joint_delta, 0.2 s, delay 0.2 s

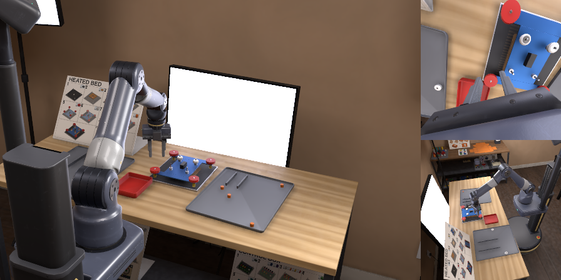R joints -9 52 65 0 63 -21, 609 91 98, 0 0 -100, 51 -86 0, 40. Torso joints 499. Base. Camera -966 -744 976, 85 33 -42, 37 -93 3

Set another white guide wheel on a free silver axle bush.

R425460578504463408500 B500500500
